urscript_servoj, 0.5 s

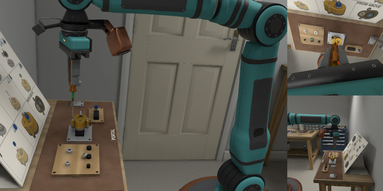R joints -2 3 88 0 89 164, 691 16 176, 0 0 -100, 30 -95 0, 19. Camera 691 760 433, -24 -90 -36, -97 22 11
servoj([-0.0271, 0.0560, 1.5358, -0.0034, 1.5477, 2.8600])
rq_move(211)

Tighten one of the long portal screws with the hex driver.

servoj([-0.0280, 0.0551, 1.5328, -0.0017, 1.5541, 1.7454])
rq_move(254)
